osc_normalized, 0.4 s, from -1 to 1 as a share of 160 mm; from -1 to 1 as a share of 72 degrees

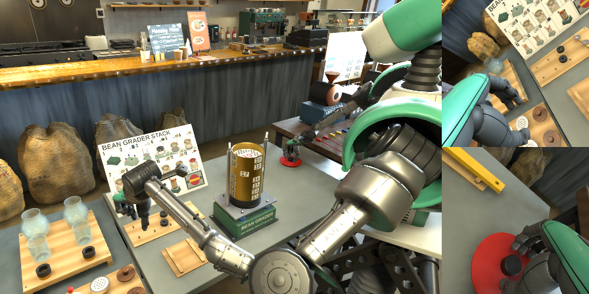R 439 -617 29, 0 -1 -100, 91 -42 0, 46, tips 15 16 124, 21 77 125, 4 77 125, -13 78 122, -28 80 109. L 548 352 265, 0 1 -100, -91 41 0, 37, tips 15 -21 125, 24 -73 126, 6 -73 125, -10 -40 66, -21 -39 59. Base. Camera 64 758 790, 45 -77 -45, -86 -52 1

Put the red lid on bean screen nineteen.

[0.002, 0.001, -0.002, 0.000, 0.000, 0.000, 0.48, 0.000, 0.081, 0.001, 0.000, -0.071, 0.000, 0.000, -0.076, 0.002, 0.000, -0.078, 0.000, 0.000, -0.071, 0.000, 0.000, 0.000, 0.000, 0.000, 0.000, 0.000, 0.24, 0.000, 0.000, 0.000, 0.000, 0.000, 0.000, 0.000, 0.000, 0.000, 0.000, 0.000, 0.000, 0.000, 0.000, 0.000, 0.000, 0.000, 0.000]
